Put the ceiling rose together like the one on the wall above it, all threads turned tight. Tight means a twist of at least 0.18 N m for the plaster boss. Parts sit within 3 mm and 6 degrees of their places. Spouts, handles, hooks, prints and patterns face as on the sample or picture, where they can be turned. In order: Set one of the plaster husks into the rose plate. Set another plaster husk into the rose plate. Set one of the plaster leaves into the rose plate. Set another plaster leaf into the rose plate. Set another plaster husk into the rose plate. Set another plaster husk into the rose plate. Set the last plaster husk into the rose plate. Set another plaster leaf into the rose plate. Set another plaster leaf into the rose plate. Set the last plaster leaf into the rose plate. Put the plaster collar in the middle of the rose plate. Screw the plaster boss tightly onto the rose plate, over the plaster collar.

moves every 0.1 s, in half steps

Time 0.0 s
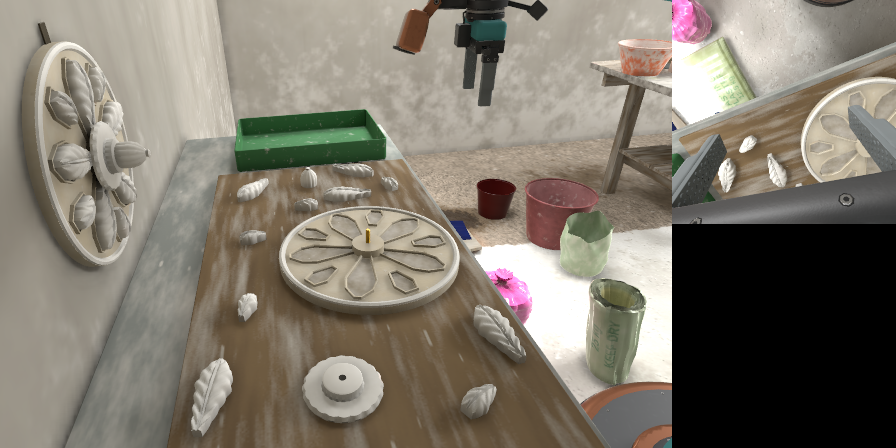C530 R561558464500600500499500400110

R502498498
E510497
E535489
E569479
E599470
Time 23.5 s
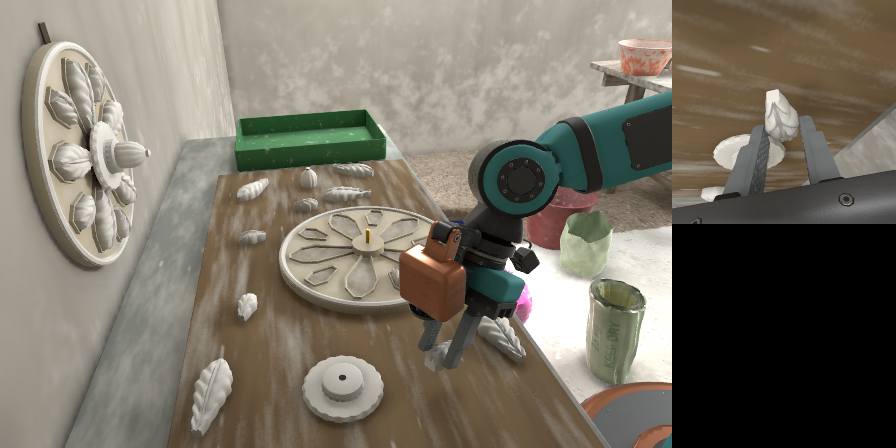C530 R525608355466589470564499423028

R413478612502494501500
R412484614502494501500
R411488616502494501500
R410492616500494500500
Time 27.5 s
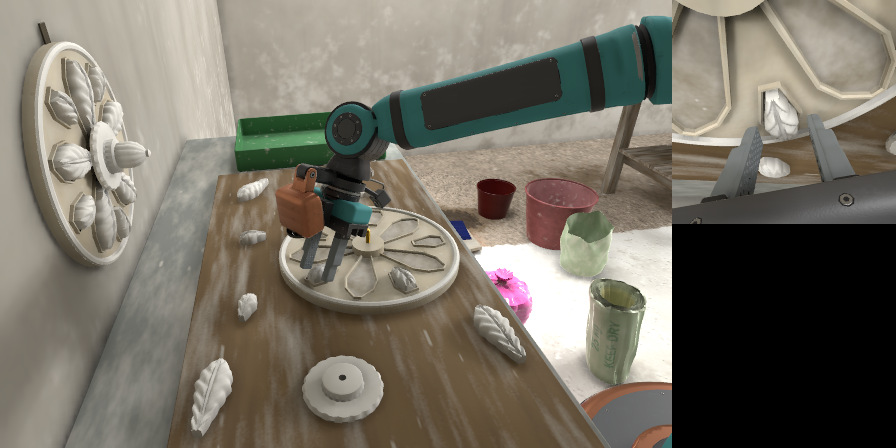C530 R487611402469589468571499429041

R469452441497478503500
R450458406496464504521
R435472380496454504500
R427484368494450505500
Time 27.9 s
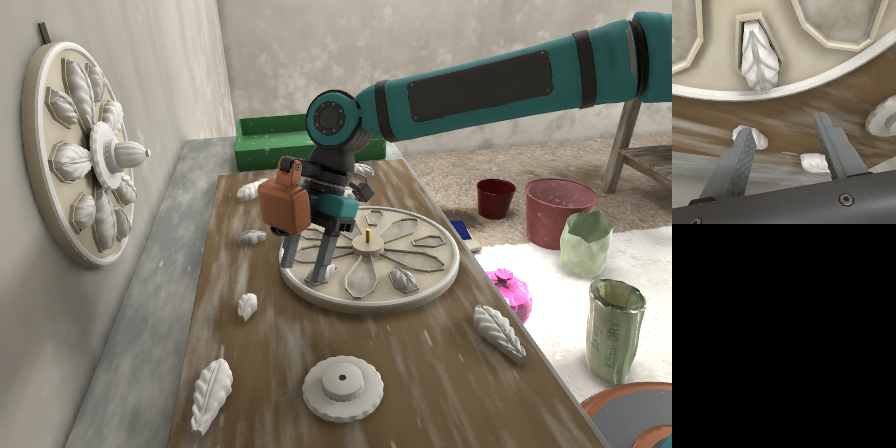C530 R481605391472588462580499440063

R425494362494448505500
R424500359492446505500
R425506359491446505500
R426510362491448504500
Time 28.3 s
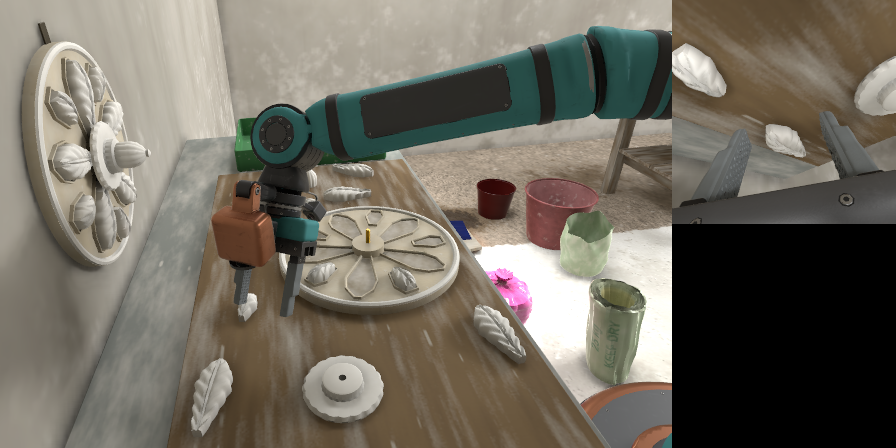C530 R469605370483586453594500465062

R430512370493450503500
R440512388492456502500
R454510412494466501500
R470506442494478501500
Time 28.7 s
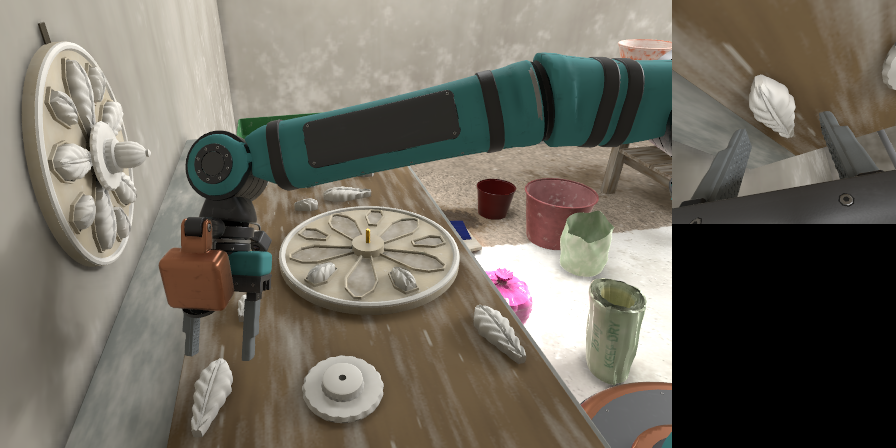C530 R459607352494585447599500489062

R486502467
hold
hold
hold
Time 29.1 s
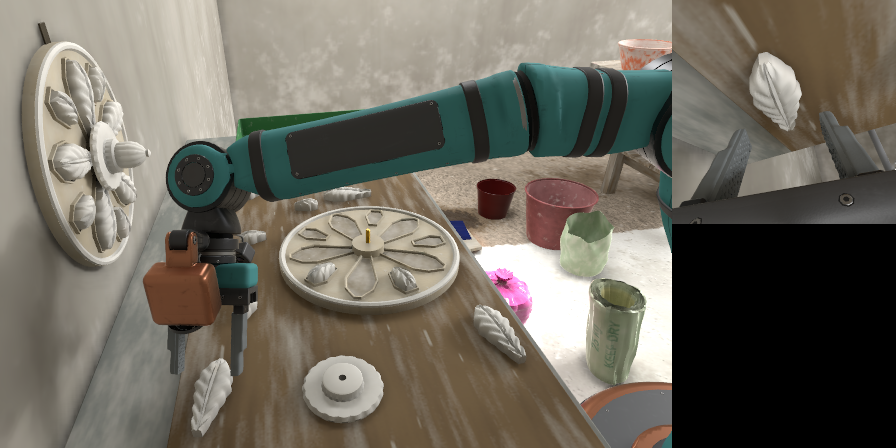C530 R457608348497584445600500494062

hold
hold
hold
R500496502
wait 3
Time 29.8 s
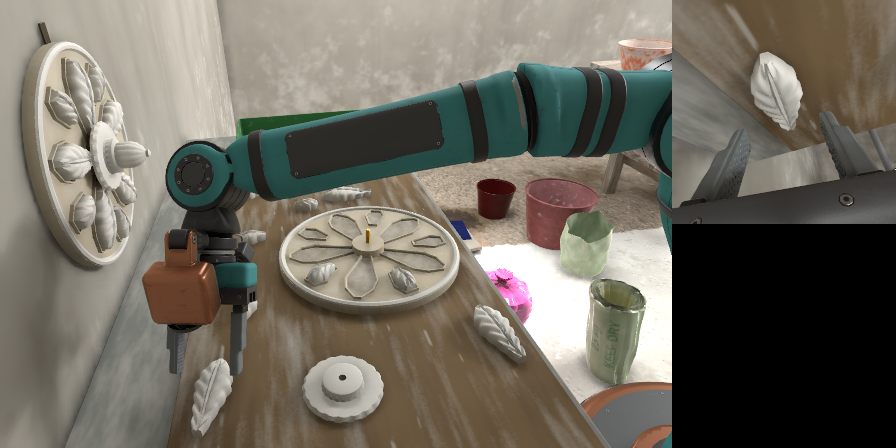C530 R457608348497584445600500494062

hold
R502508502500498500500
R504518504
R504530504
R504536502500498500500
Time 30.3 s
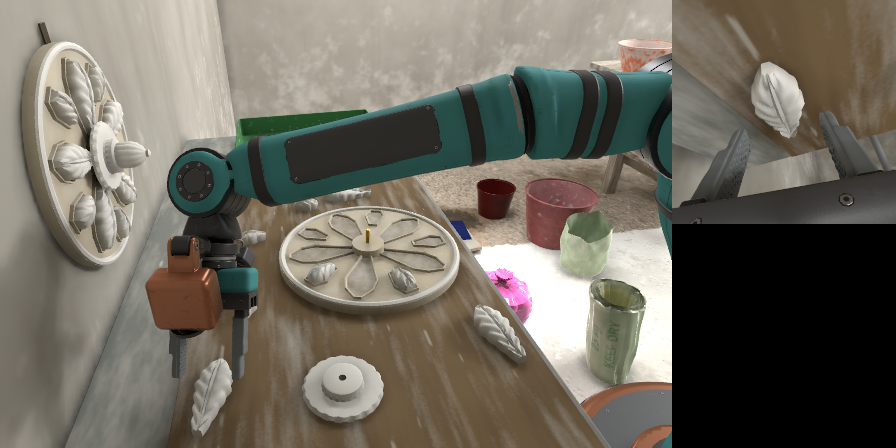C530 R457611348497584445600500495062

R502532500
R502526500
hold
hold
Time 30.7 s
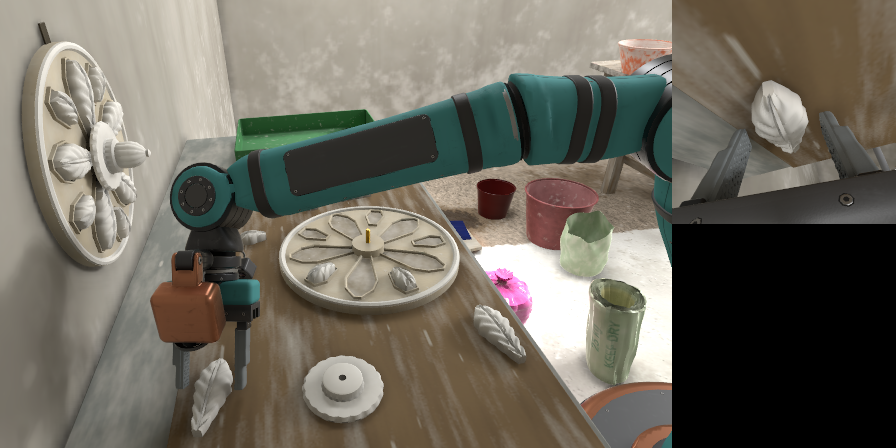C530 R457615348498584445600500495062

hold
R502498500500500500460
R502498500500500500460
R502498500500500500460
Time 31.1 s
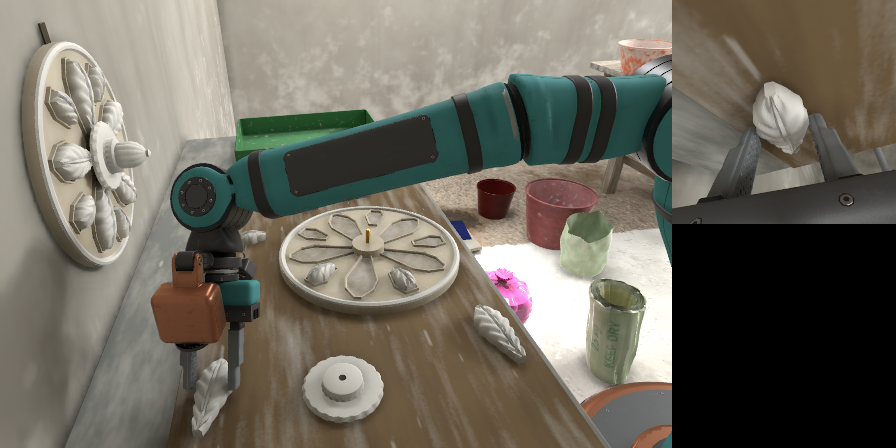C530 R457615348498584445600500495045

R502498500500500500490
R502498500500500500490
R502498500500500500490
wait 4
R504482504
R511466512500504500500
R530446537500508500500
R549436564500516502500
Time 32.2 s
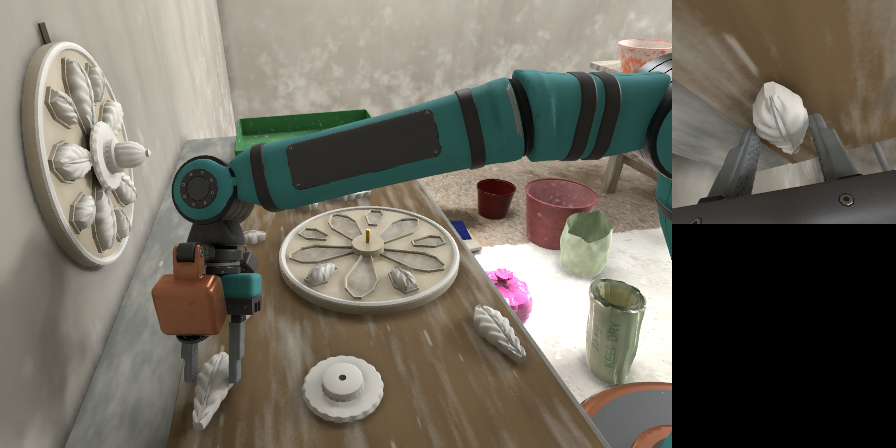C530 R458612350497584445600500494044

R570434590500520502500
R583438608500524500500
R589446615502526500500
R592452618502528500500
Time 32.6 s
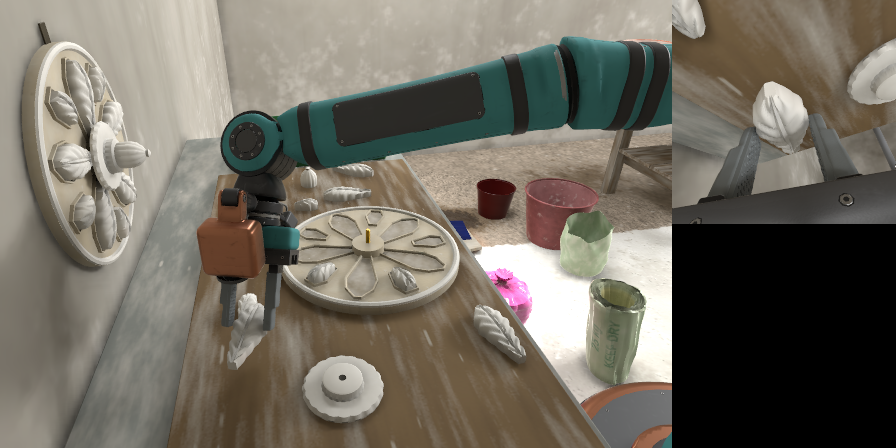C530 R469602365490583446598500482044

R593458621502528500500
R594462623500528500500
R596468624500528500500
R596470624500530500500
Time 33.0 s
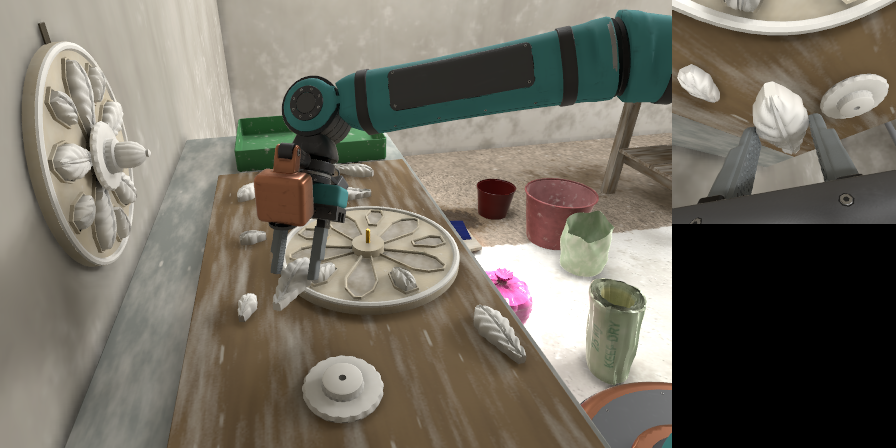C530 R483596384482583448595500468044

R597474623502530499500
R597478623502530499500
R595484624502528499500
R596490625502528499500
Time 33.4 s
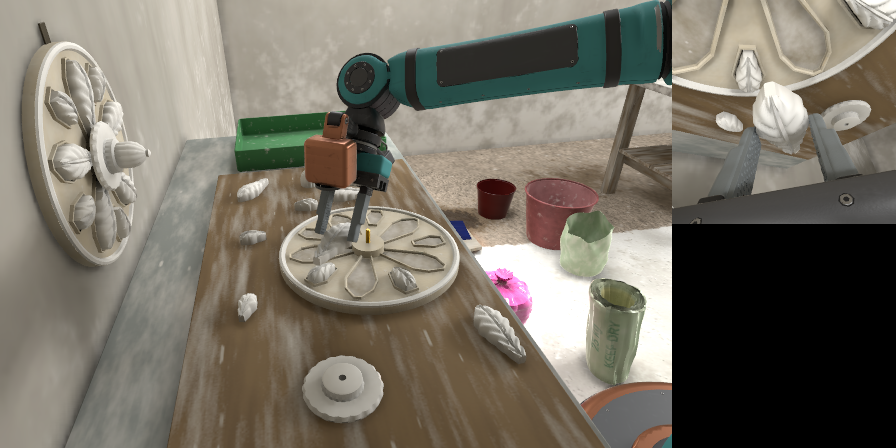C530 R498593403474583451588500453044

R596494626502528499500
R598502626502530499500
R598514625502530499500
R594528622502528499500
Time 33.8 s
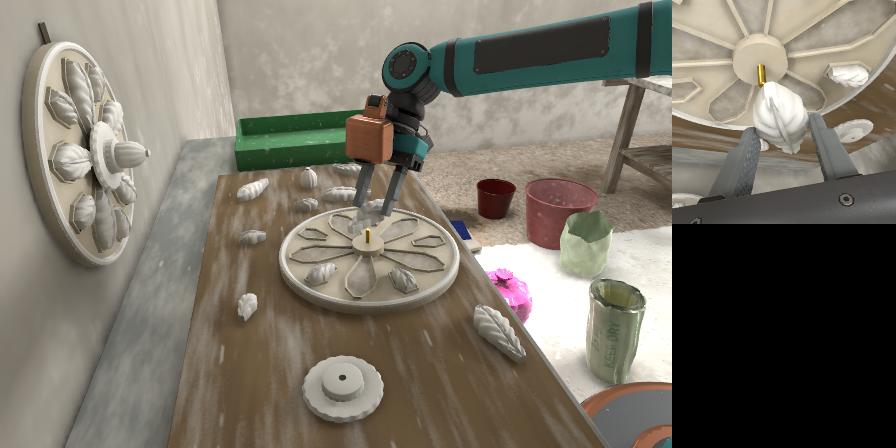C530 R513593422467583456580500440044

R584548609502526499500
R570564593502522499500
R549568563
R531560537501508499500
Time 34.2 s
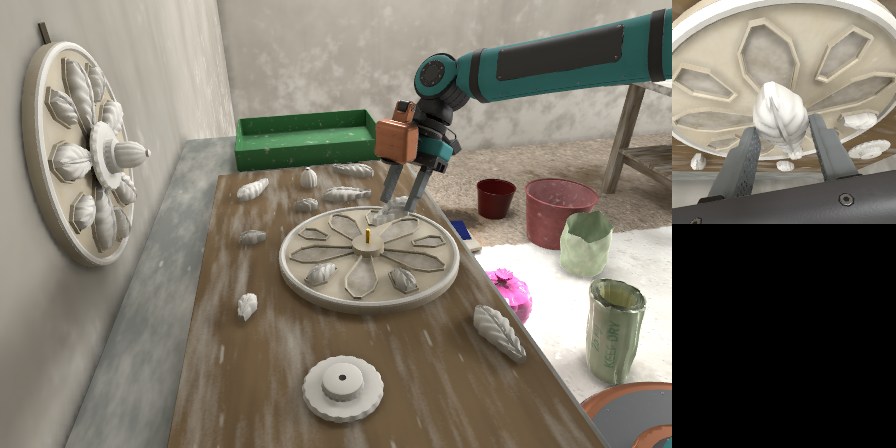C530 R523600437462583460573500431044

R515540516
R507520504500502500500
hold
hold
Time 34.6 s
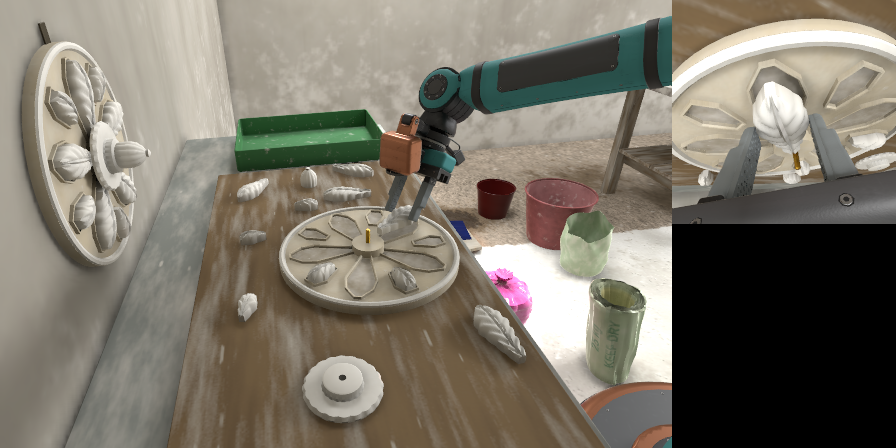C530 R526607440461584461571500429044

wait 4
R501498496
hold
hold
R500504497
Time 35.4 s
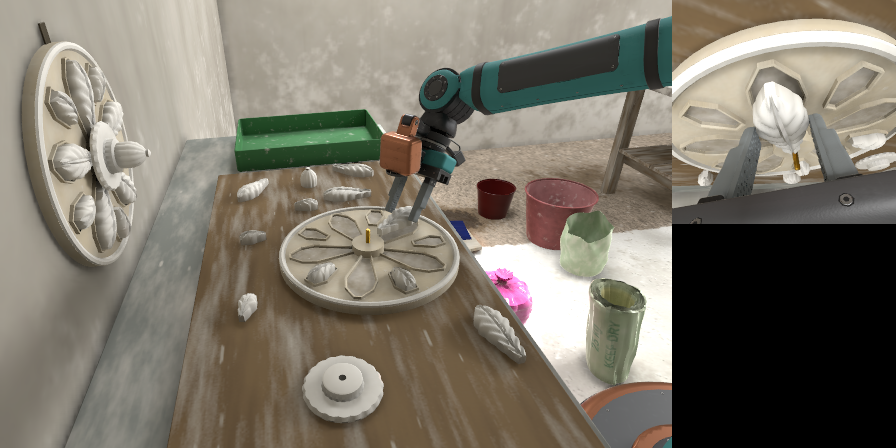C530 R526607440461584461571500429044

R500510497
R500518497
R501520499
R501518499
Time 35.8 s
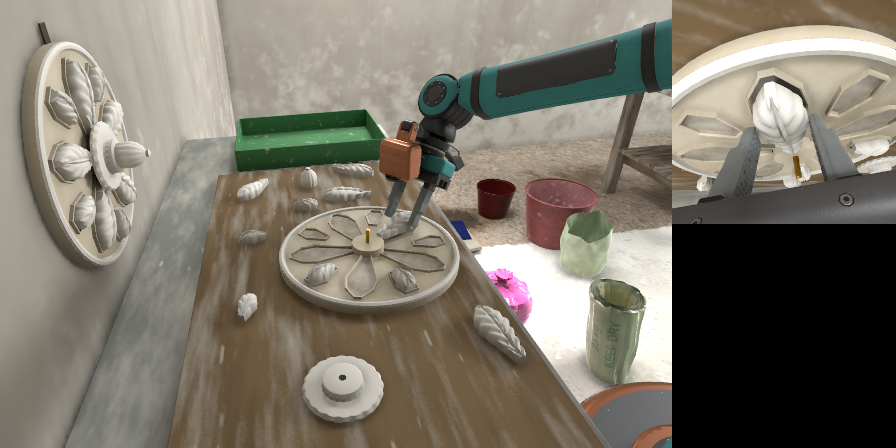C530 R526610440461584461571500429044

R501512499
hold
hold
hold
R503500497500500500512
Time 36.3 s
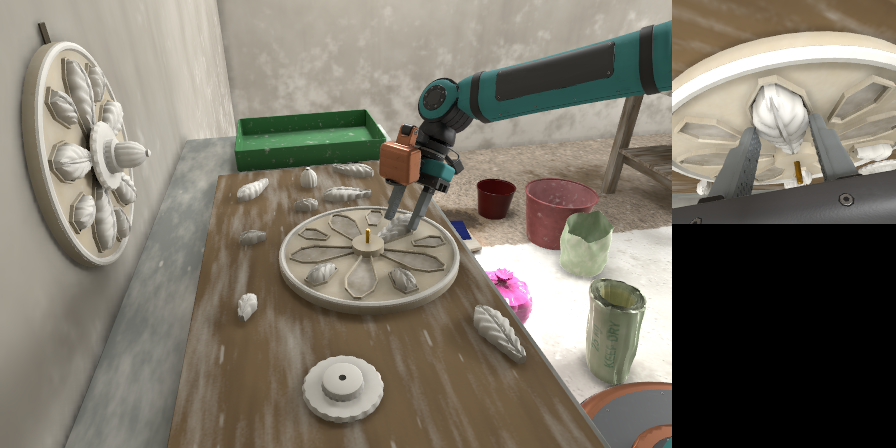C530 R526611440461584461571500429044

hold
hold
hold
R501494499
R501480499
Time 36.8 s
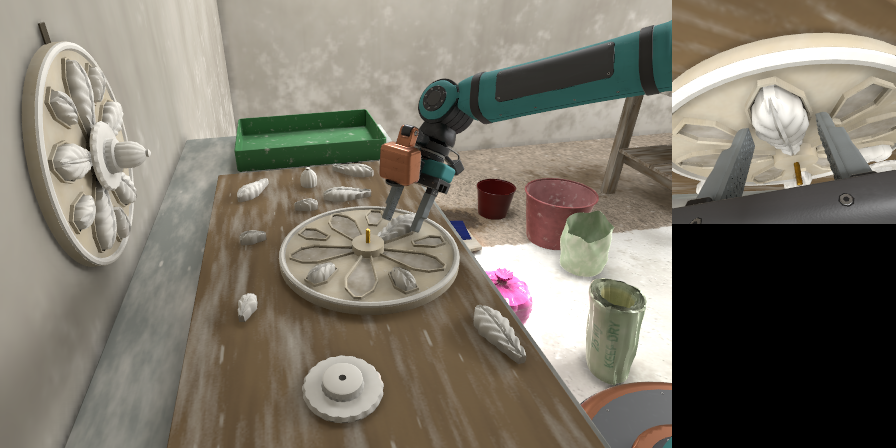C530 R526612440461584461571500429056

R499464504500502500500
R484448524500512500500
R466444551501524499506
R447456580501538499500
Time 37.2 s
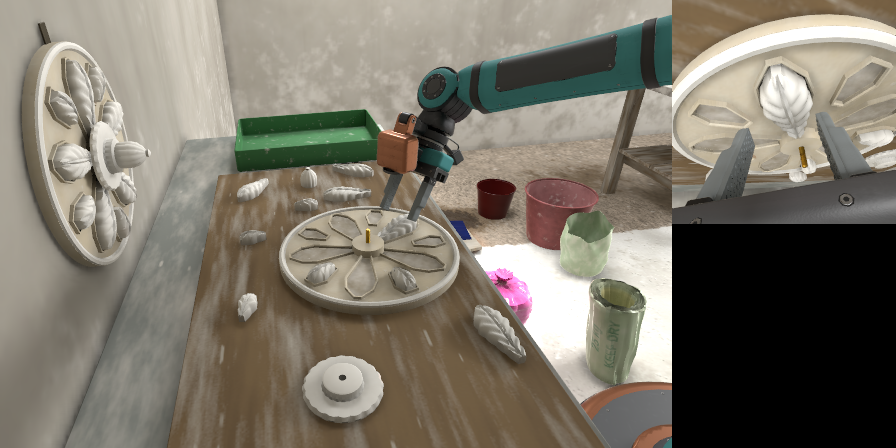C530 R524606442460584463567500426062

R435472598501546499500
R429490608502550501500
R426500612502552501500
R424510613502554501500
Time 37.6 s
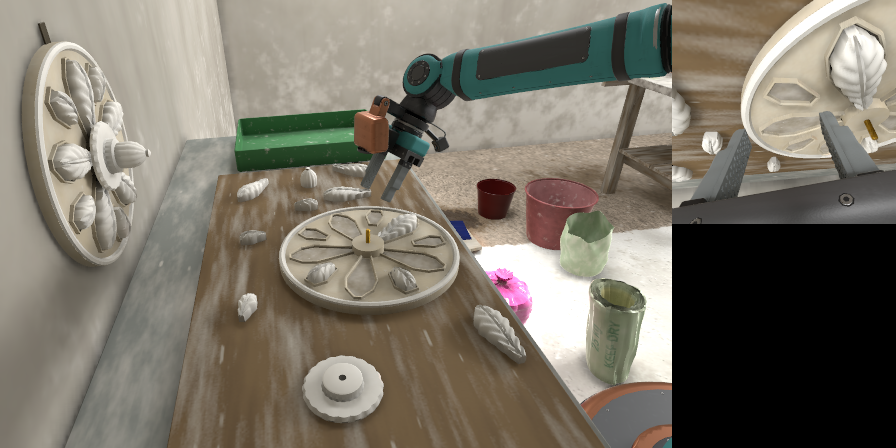C530 R513603458453584474547499412062

R426514612502554501500
R430516607502552501500
R437518598502548501500
R450514579502538501500
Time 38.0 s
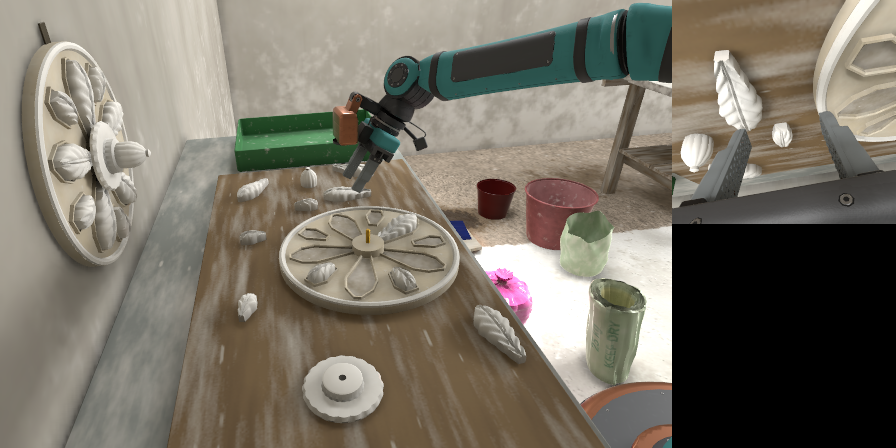C530 R502606475448584488522499402062

R462510559502528500500
R478506535502518500500
hold
hold
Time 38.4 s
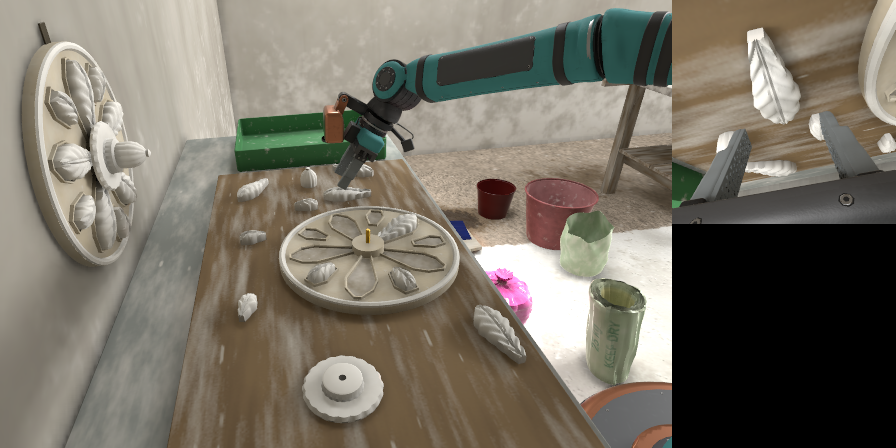C530 R497607483447585495509500400062

hold
hold
R502506498
R502518498
R502530498
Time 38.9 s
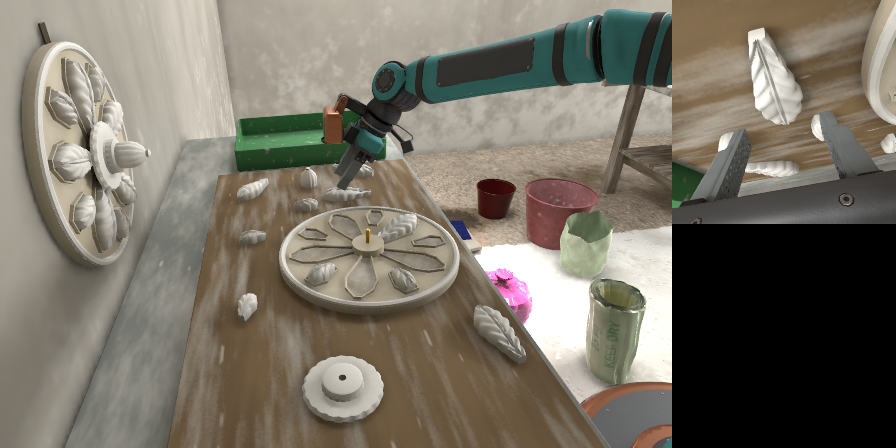C530 R497608483447585496508500400062

R502536498
R502532498
R502524498
R502514498
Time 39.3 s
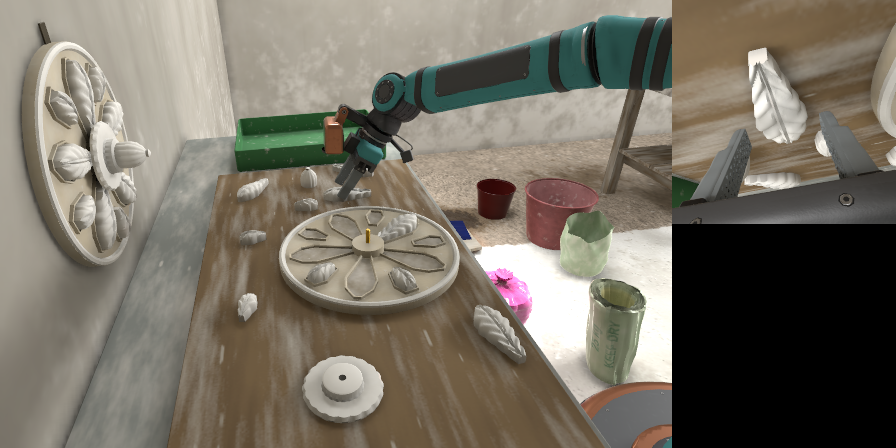C530 R497614483447585496509500400062

hold
hold
R502498498500500502460
R502496498500500502460
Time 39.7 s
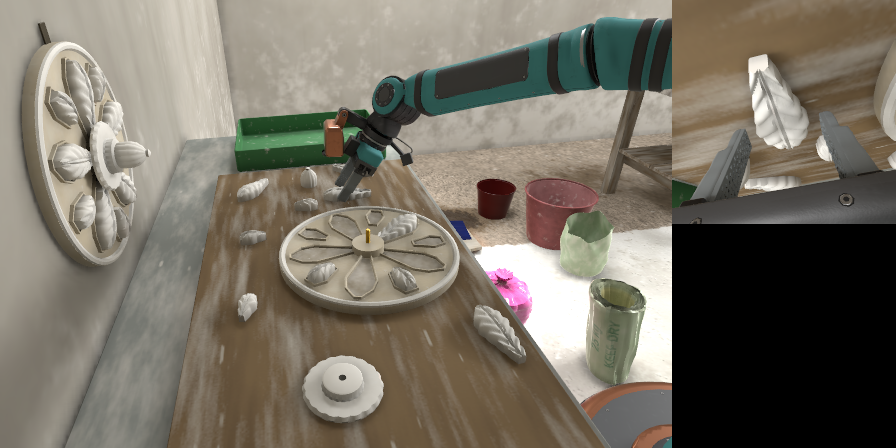C530 R497615483447584496508500400059

R502496498500500500460
R502496498500500500490
R500496498500500500490
R500496498500500500490
hold
R502496498
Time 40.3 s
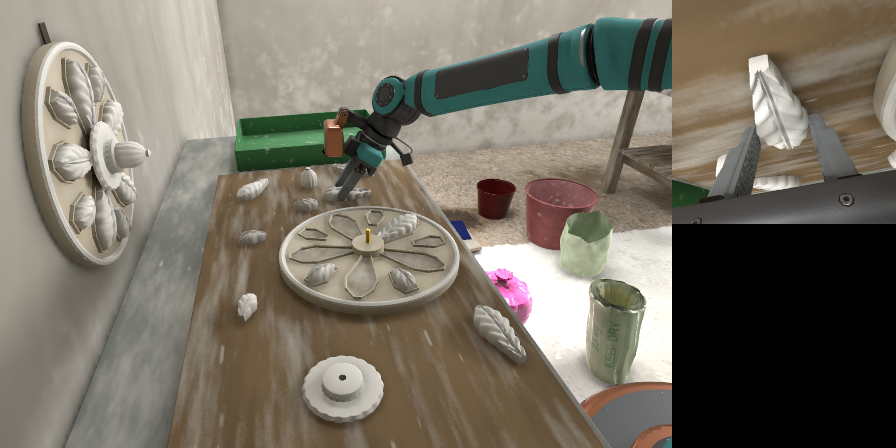C530 R497615483446584495508500400044

hold
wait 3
R501482494
R499466488
R495444463
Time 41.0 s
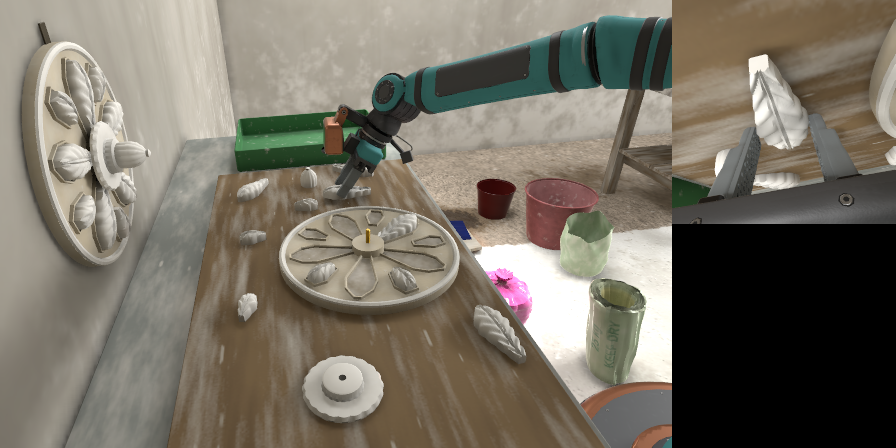C530 R497613482447584495508500400044

R489432437500498500500
R484432402
R480442380500496500500
R476458363500496502500
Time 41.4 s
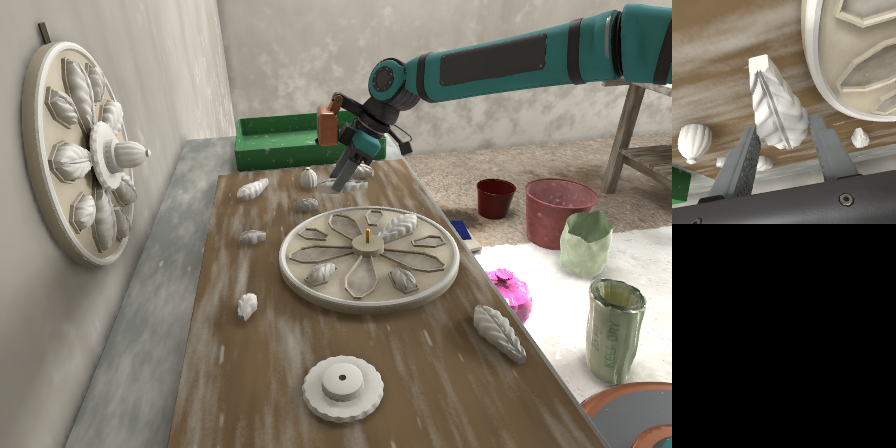C530 R494603468447585495510500400044

R475470357500494502500
R474482353
R475490351500494500500
R475498350
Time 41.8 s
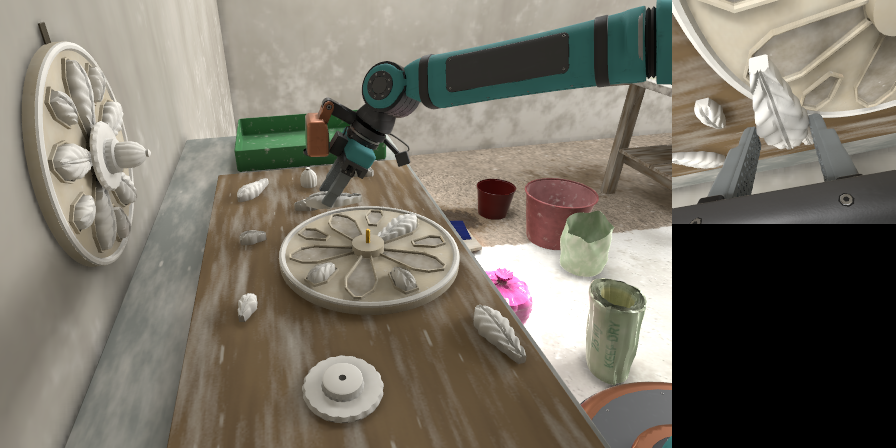C530 R490601446447584494512500401044

R473504354498496500500
R475512362498496500500
R478520376
R486528409
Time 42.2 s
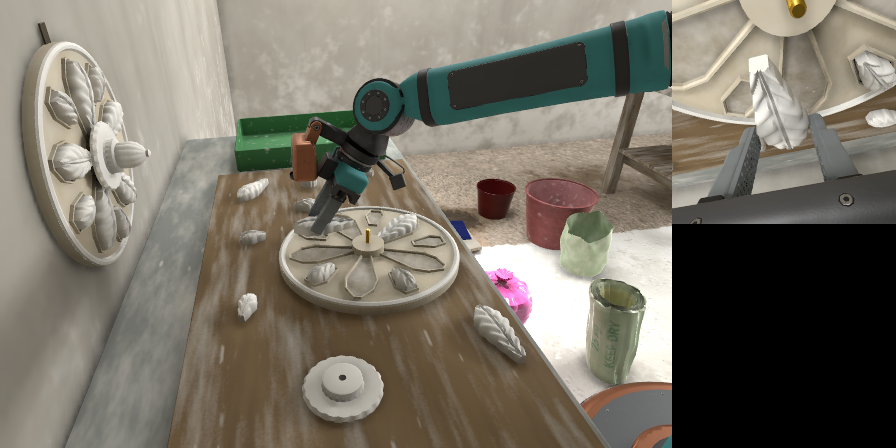C530 R486603425447585493514500401044

R492530442500498502500
R498522473
hold
hold
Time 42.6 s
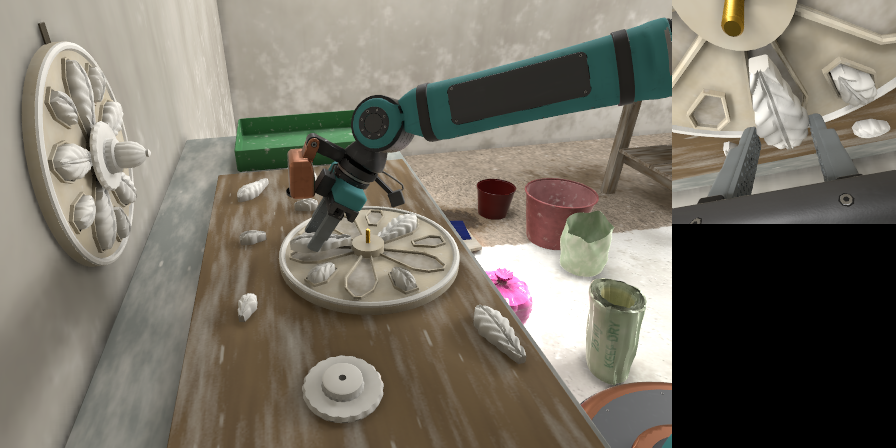C530 R485607421446584492515500401044

hold
R502498498
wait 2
R502504498
R502510498
R502518500500498498500
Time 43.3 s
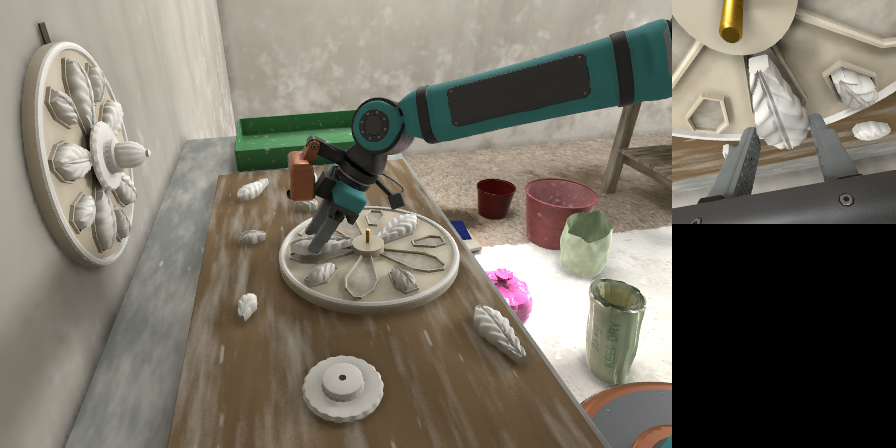C530 R485608420446584492515500401044

R502520500
R502518500
R502514498500500500500
hold
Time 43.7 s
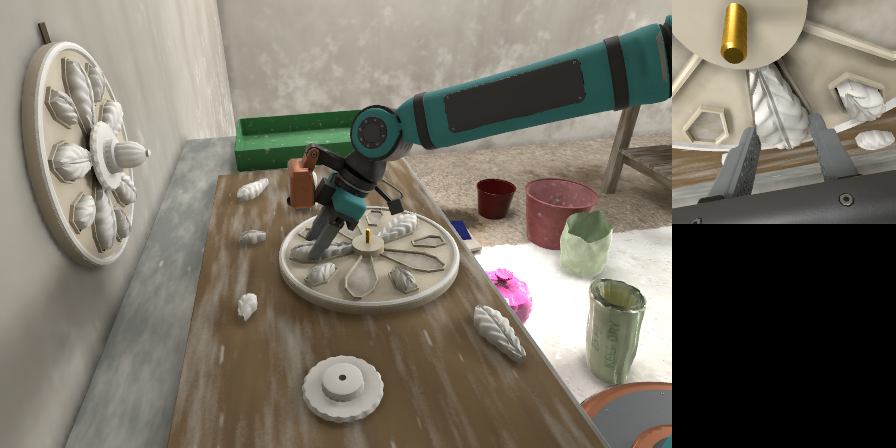C530 R485611421447585492515500401044

hold
hold
R502500498500500500512
hold
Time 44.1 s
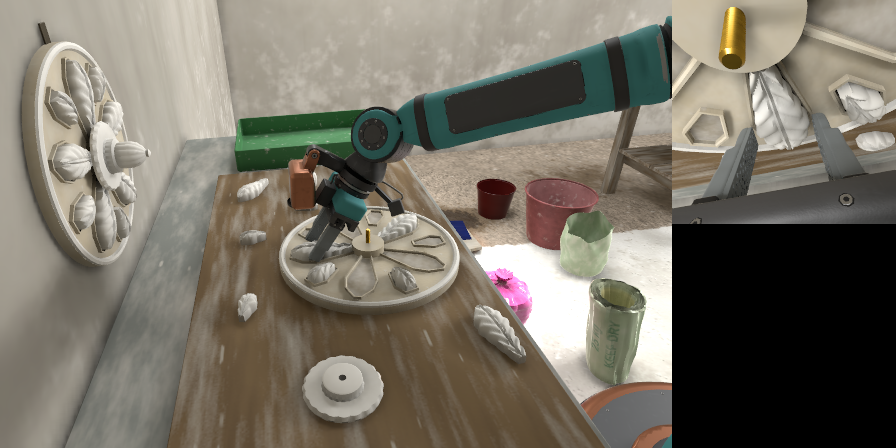C530 R485612421447584492515500401057

hold
hold
R502494498
R502482498
R498468500
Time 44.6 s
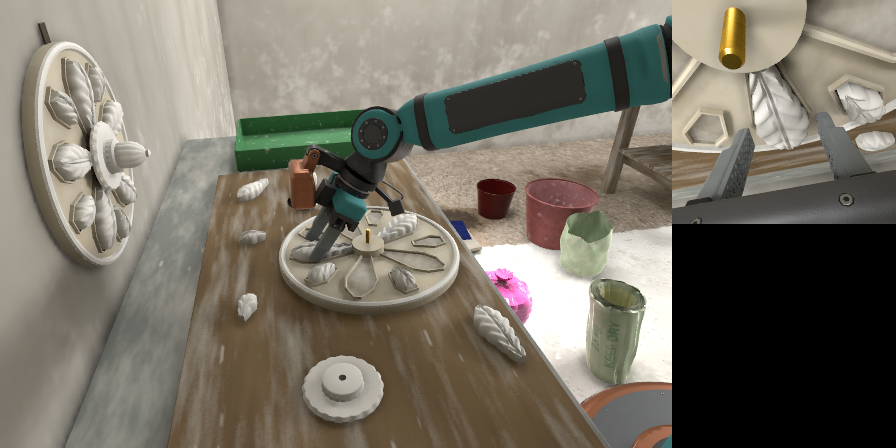C530 R485611420447584492515500401056

R482450509500498500500
R460442520500496502489
R431454538500492502500
R407472552500490502500
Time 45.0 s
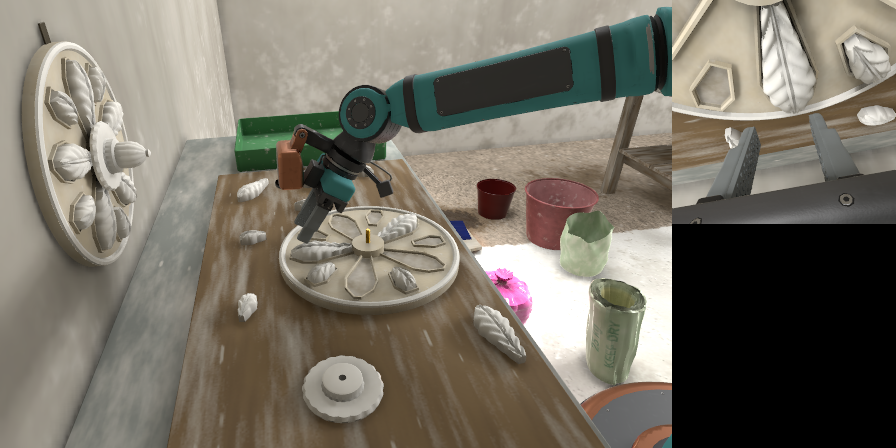C530 R479604424447584490518500402045

R392494561500488502500
R387508562499488504500
R392516560499488504500
R404520553499488504500
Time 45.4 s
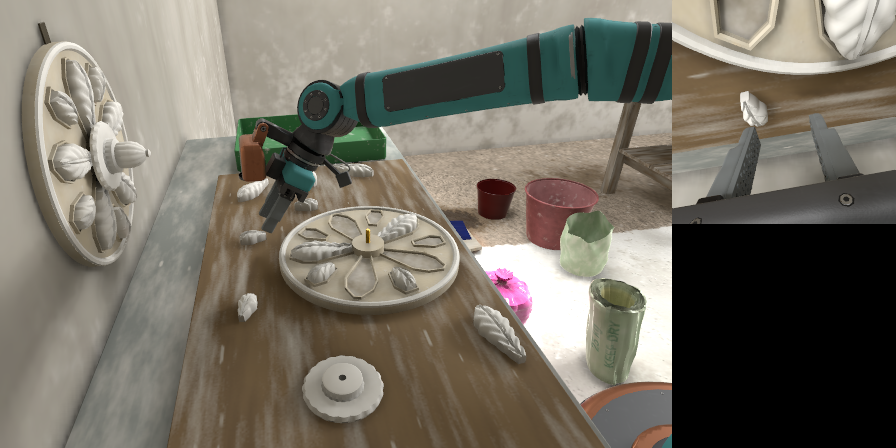C530 R461605434447584486524500403045

R425518540
R446514527501494502500
R469506514501496502500
R488502507
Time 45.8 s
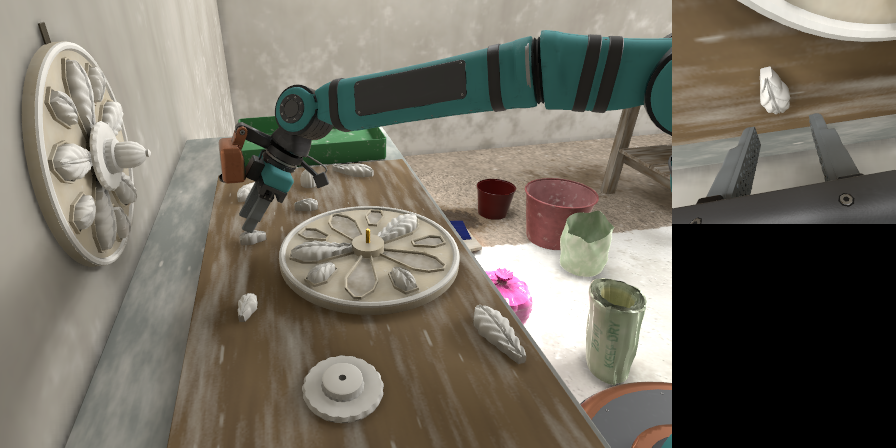C530 R453608438447583485528500404045

hold
hold
hold
R501506498
R500516500
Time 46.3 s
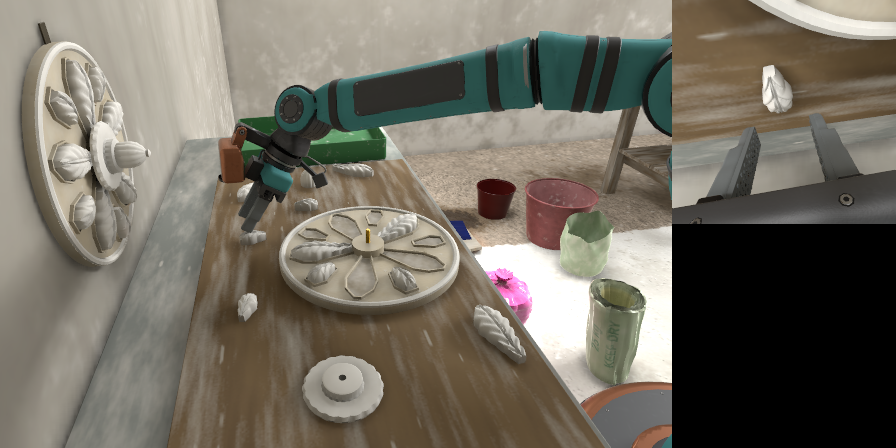C530 R452608439446583485528500404045

R500530500
R500536500
R501532498
R501524498500502500500
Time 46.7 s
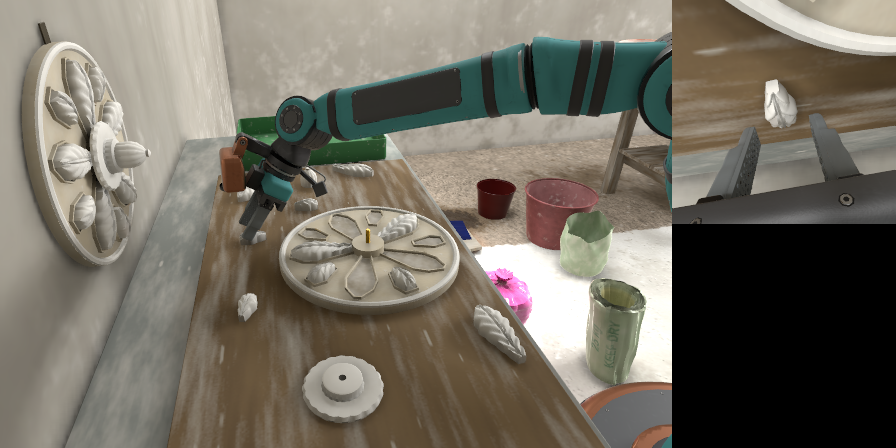C530 R452613439446583485528500404045

R501514498
hold
R502500499
R502498499500500500460
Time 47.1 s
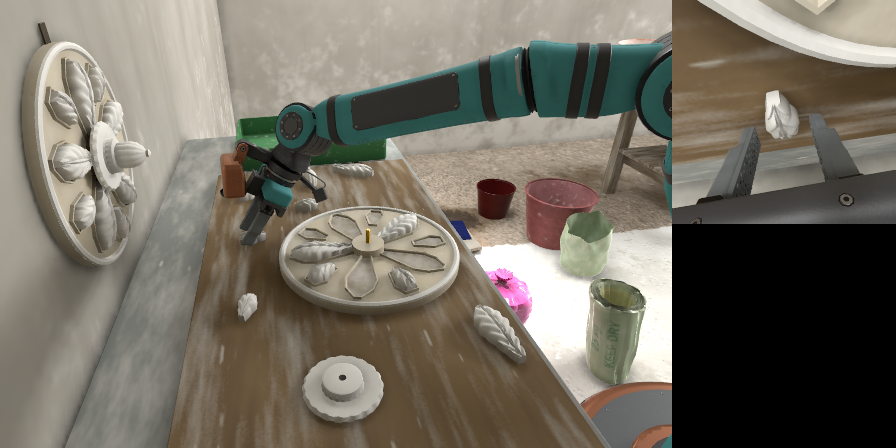C530 R452615439446583485527500404045

R502496499500500500460
R502496499500500500460
R502496499500500500490
R502496499500500500490
R502496499500500500490
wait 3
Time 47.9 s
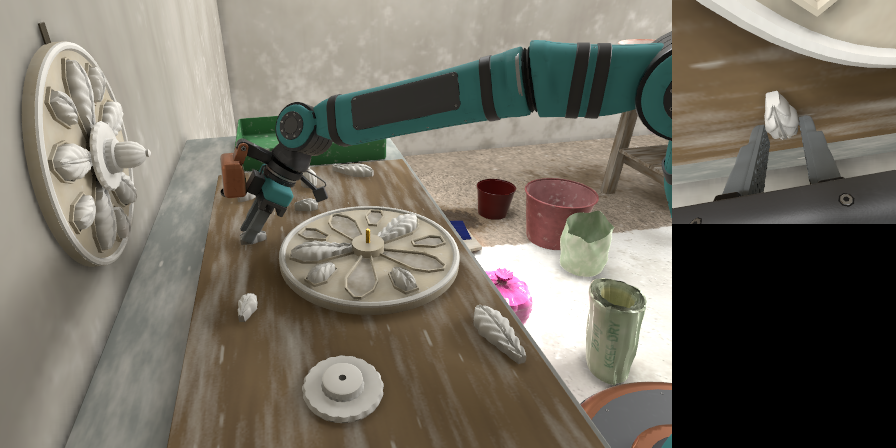C530 R452615439446583485527500404028

hold
R505482497501504502500
R513466497501508502500
R530452498500520500500
R546448498500532500500
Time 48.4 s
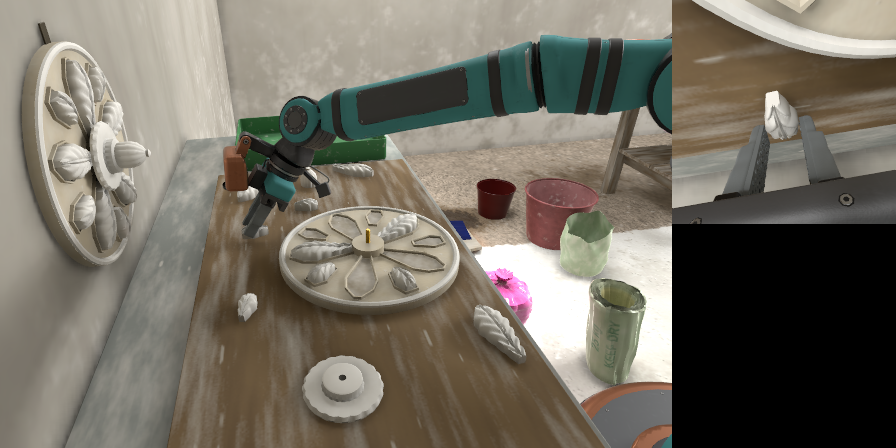C530 R453612439445583487524500403028

R560454498500542500500
R570464497500550500500
R575472498500552500500
R576480497500554500500
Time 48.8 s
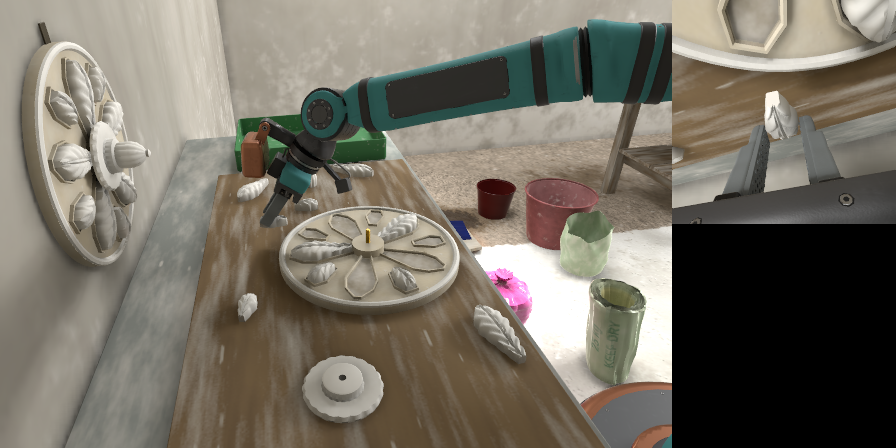C530 R464606439444583502496499400028

R578488498502554500500
R578496498502554500500
R574502497500552500500
R569506497500548500500
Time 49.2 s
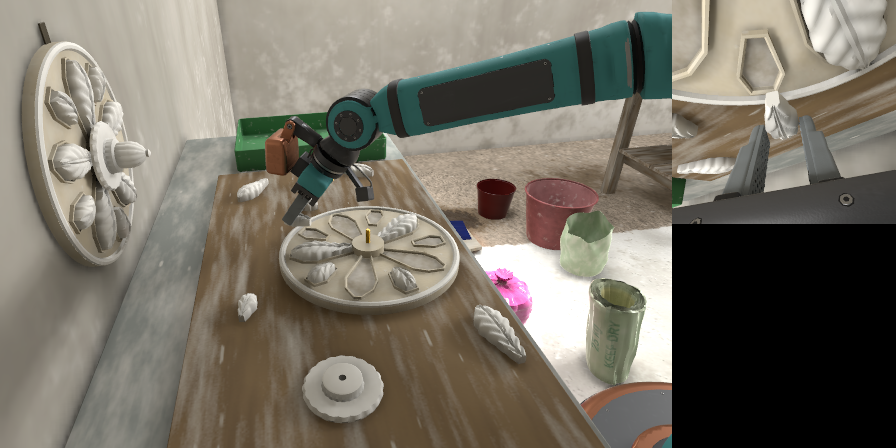C530 R476605439447583518468500405028

R556512498500538500500
R542516497500528500500
hold
R513506498
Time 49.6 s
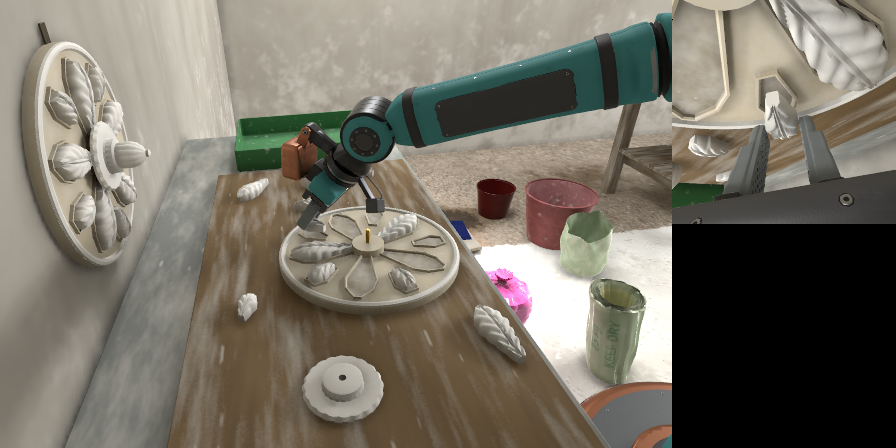C530 R482608439450583525455499411028

R506500499
hold
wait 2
R502504499499502498500
R502508499
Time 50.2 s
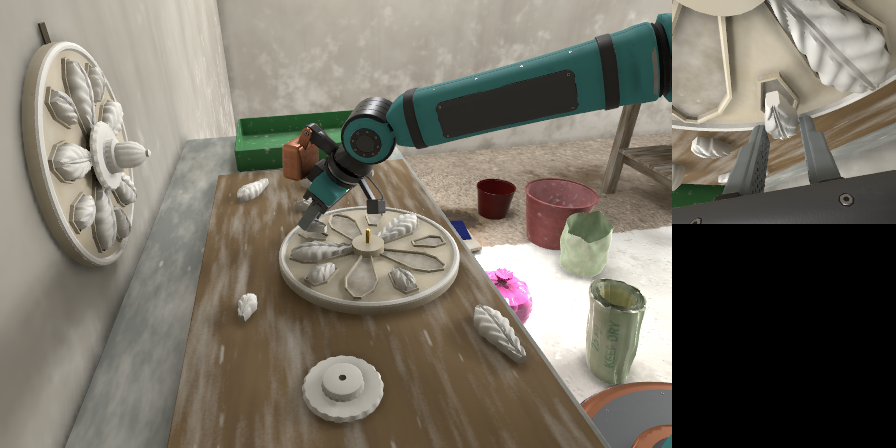C530 R482608439450583525454499411028

R502514499
R502516499
R502514499
R502510499
